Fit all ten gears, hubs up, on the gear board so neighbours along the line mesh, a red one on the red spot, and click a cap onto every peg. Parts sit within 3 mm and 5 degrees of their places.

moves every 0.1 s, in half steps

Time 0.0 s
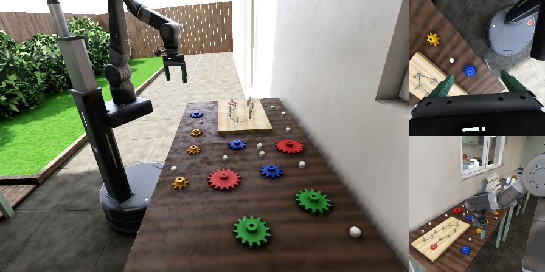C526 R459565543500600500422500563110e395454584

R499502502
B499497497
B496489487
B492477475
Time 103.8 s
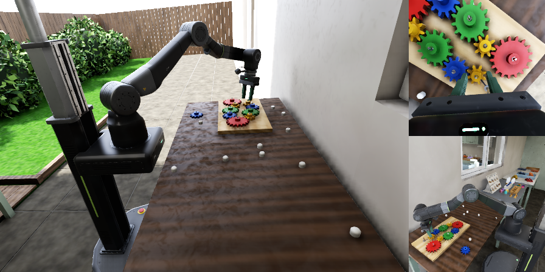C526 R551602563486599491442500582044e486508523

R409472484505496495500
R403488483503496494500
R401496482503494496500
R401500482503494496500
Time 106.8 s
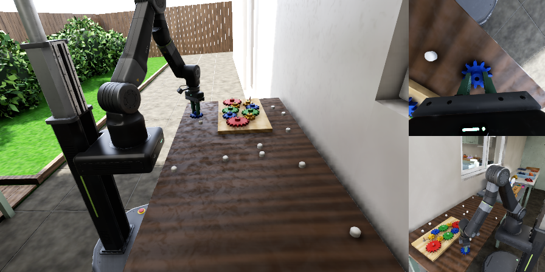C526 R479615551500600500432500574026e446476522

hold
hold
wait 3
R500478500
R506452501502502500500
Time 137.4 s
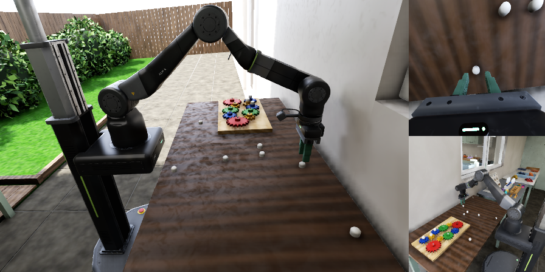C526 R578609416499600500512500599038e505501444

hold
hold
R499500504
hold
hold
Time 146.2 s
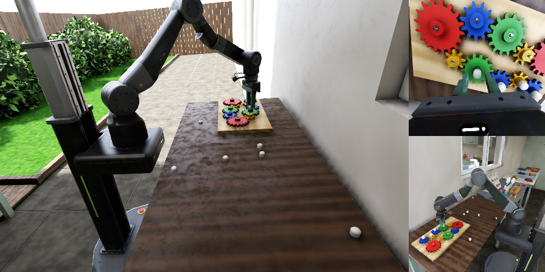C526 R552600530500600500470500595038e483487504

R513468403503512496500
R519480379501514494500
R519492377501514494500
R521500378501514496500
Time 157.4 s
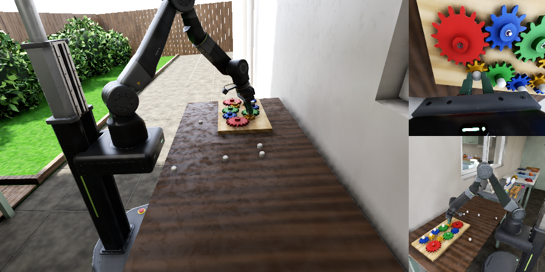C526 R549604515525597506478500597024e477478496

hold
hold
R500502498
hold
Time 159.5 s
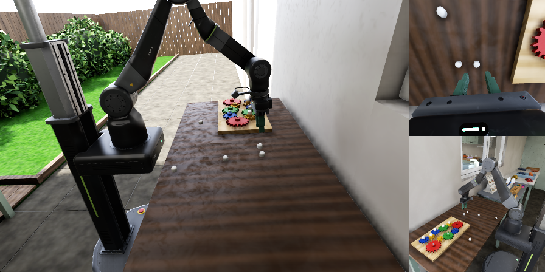C526 R548598450505600501500499600038e482473462

R497548419499510508500
R497550447499508506500
R497542475499506504500
R497526494
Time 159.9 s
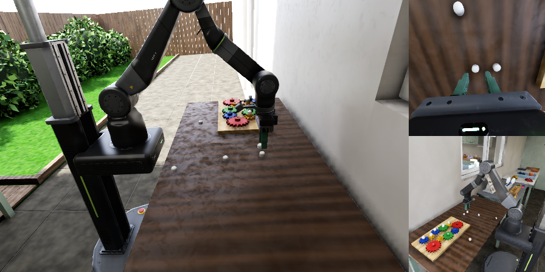C526 R548607438500600501506499600038e490480456

hold
hold
hold
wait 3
R500500502
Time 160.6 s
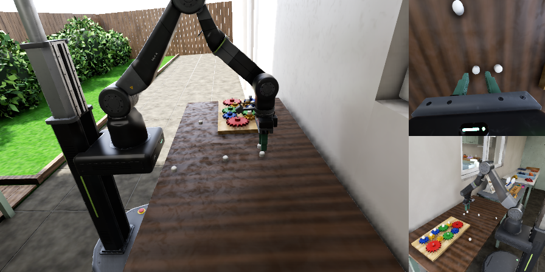C526 R547609438500600500507500600038e490481456

hold
hold
hold
R496530497
R495554495
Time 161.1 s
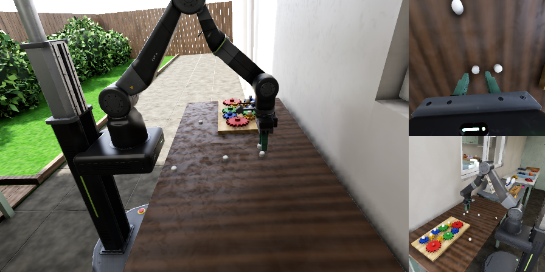C526 R548610438500600500507500600038e491482456

R495550495
R496526497
R498510500
hold
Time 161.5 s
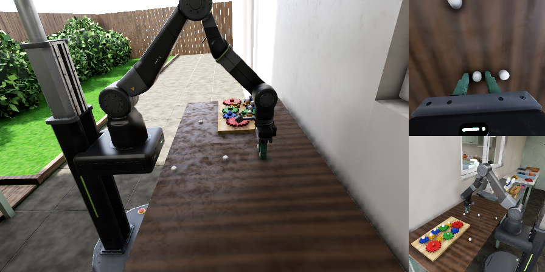C526 R547618437500600500507500600038e495486455

hold
R498502502500500500462
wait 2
R500500500
hold
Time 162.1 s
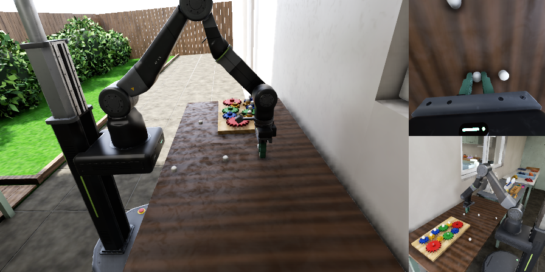C526 R547618437500600500507500600020e495486455

hold
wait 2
R498478500500498500500
R497452506500496500500
R493428525500494500500
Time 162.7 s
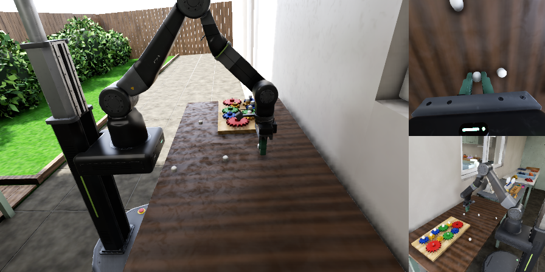C526 R547614437500600500506500600020e492483456

R485418550500490500500
R480430576500488500500
R477452596500488500500
R475474606500488500500
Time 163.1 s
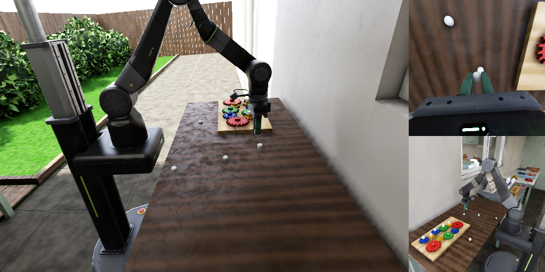C526 R544598453500600500497500600020e481473464

R473486607502488500500
R473494609502486500500
R475500610502486500500
R475502610500488500500
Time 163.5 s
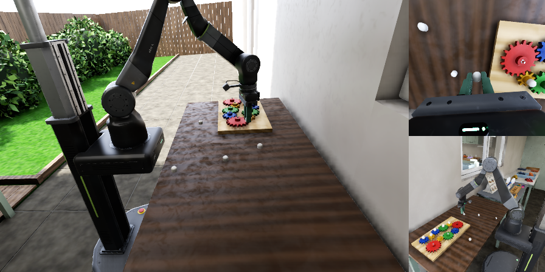C526 R538596476500600500487500599020e476470476

R473502609500488500500
R473504609502488500500
R474510601502488500500
R482520572502490500500
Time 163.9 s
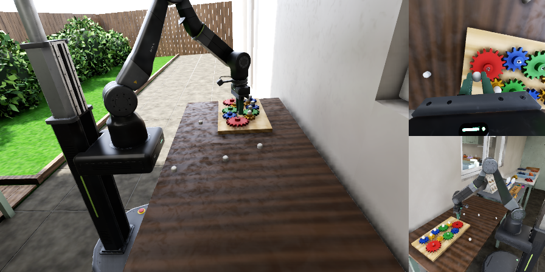C526 R533597500500600500479500598020e472471487

R488528541502494500500
R494522515
R498508502
hold
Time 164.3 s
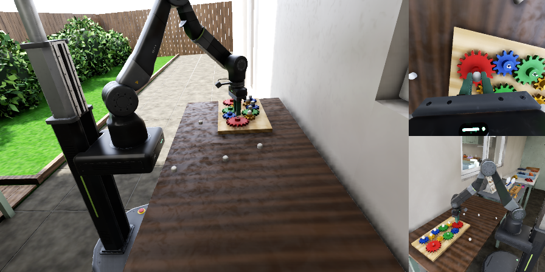C526 R532601506500600501476499597020e473473491

hold
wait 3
R499500496
hold
hold
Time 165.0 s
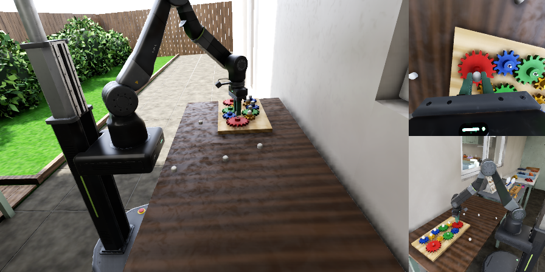C526 R532601505500600501476499597020e473473491

hold
R498510500
R500520500
R498524500
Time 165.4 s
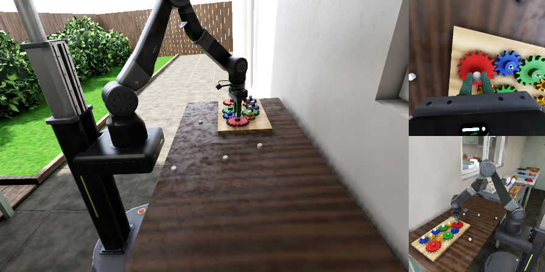C526 R532603505500600501476499597020e475474492

R498522498
R498520498
R498518498
R498518498
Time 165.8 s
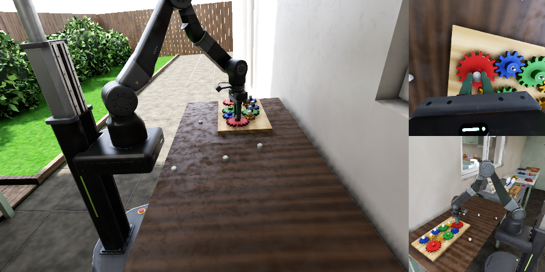C526 R532605505500600501476499597020e476475492

hold
R498508498
R498498498
R498496498
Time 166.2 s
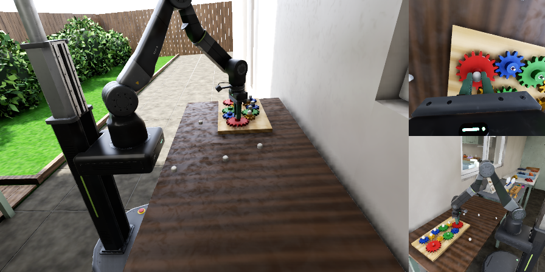C526 R532605505500600500476499597020e476475492

hold
hold
R498496498500500500518
hold
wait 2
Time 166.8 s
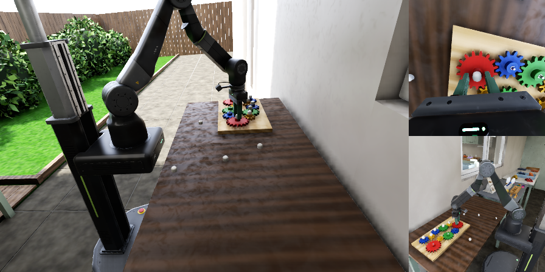C526 R532605505500600500476500597037e476475492

hold
R498502500
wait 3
R497478494
R494458483500502500500
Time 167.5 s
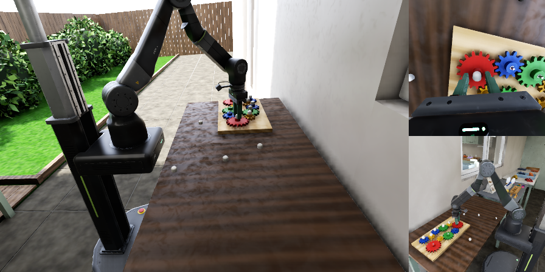C526 R532603505500600500476500597038e475474491

R485458449500508500500
R473472414500512500500
R468486393500514500500
R469496391500514500500
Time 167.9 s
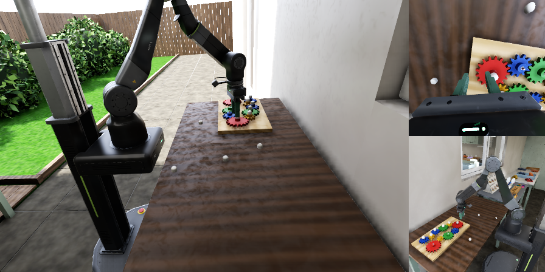C526 R527596489500600501484499599038e469467482

R469502391500514500500
R467502390498516500500
R467502390498514500500
R469504391498514500500
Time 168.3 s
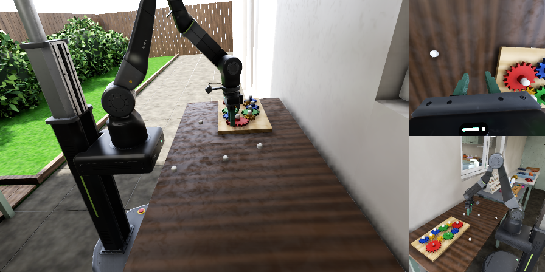C526 R521596466500600501494499600038e467464470

R469510391500514500500
R468516393500514500500
R469532399498514500500
R474548410498514502500
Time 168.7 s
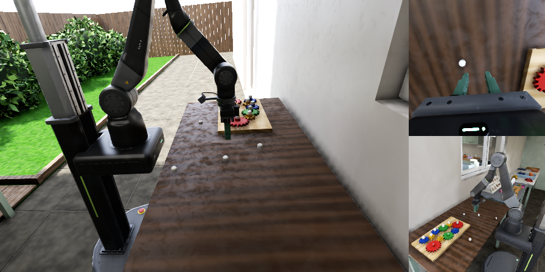C526 R514600443500600501505499600038e468464458

R482552441498512502500
R492546471498508500500
R497528492
hold
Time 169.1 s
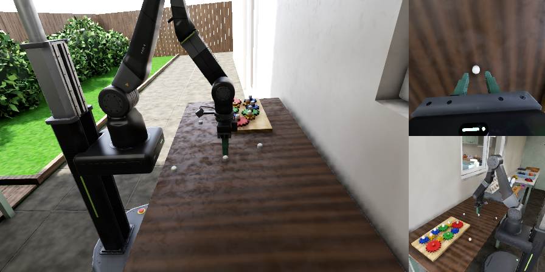C526 R512608434500600500511500599038e475468453

R498502502
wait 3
R498502502
hold
R498502502
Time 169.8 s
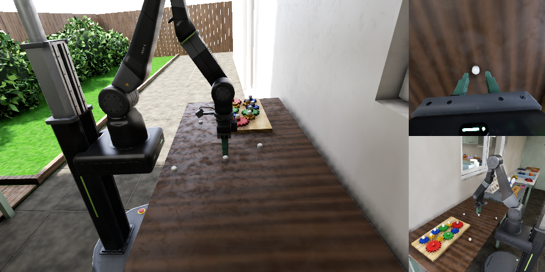C526 R512609435500600500511500599038e476469454

hold
hold
R496528497
R495552495
R495548495
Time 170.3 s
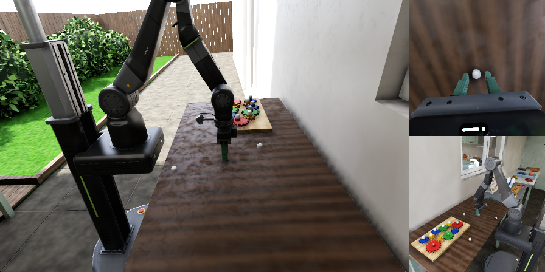C526 R511615434500600500511500599038e480472453

R496528497
R498512500
hold
hold
R498502500500500500462
